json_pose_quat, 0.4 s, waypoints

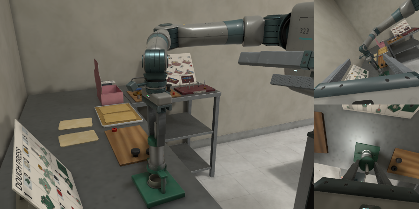R 615 -152 202, 0 -1 -100, 7 -100 1, 56. L 489 153 477, 28 -96 -7, -87 -22 -44, 128. Base. Camera 885 560 583, -34 -88 -33, -93 36 -1
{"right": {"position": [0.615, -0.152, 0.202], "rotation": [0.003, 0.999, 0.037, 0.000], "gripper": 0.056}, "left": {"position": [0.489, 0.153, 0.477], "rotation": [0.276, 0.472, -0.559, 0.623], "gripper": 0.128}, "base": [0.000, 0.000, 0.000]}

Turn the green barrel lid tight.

{"right": {"position": [0.616, -0.152, 0.202], "rotation": [0.004, 0.891, -0.454, 0.002], "gripper": 0.046}, "left": {"position": [0.489, 0.152, 0.477]}}
